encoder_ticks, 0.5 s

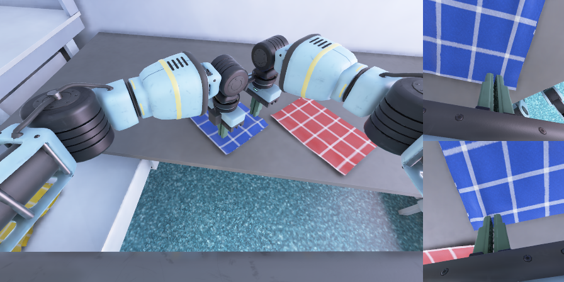R joints 110 15 -91 53 85 -82 -90, 654 -148 800, 0 0 -100, 79 61 0, 4. L joints 107 0 -89 62 78 -86 10, 564 -36 799, 0 0 -100, -80 -60 -1, 3. Torso joints 374. Base. Head 0 54. Camera 199 0 1265, 58 0 -81, 0 -100 0
3304,2222,1017,2647,3015,1112,1022,4,3270,2045,1040,2753,2940,1071,2157,3,374,0,0,2048,2047,2668

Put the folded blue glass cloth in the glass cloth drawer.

3292,2219,1016,2639,3009,1122,1019,7,3259,2043,1036,2748,2931,1081,2155,7,374,0,0,2048,2047,2668
